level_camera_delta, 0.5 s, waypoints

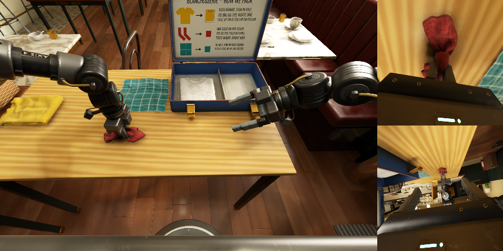R 149 392 350, -85 53 6, -7 0 -100, 100. L -258 543 383, 1 100 1, 7 -1 100, 12. Base. Head 0 52. Camera 558, 0 79 61, 100 0 0

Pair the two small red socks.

R500500500 L409372498494500437494 B500500500
